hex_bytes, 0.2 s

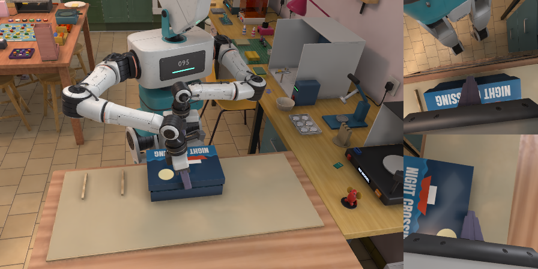R -11 836 794, 21 98 2, 17 -2 -98, 0. L -47 839 1007, 0 100 5, 99 0 17, 0. Base. Camera 931, 3 61 79, 100 -5 0

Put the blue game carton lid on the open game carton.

800800800800800800FF78067F9803800800800FFF800800800
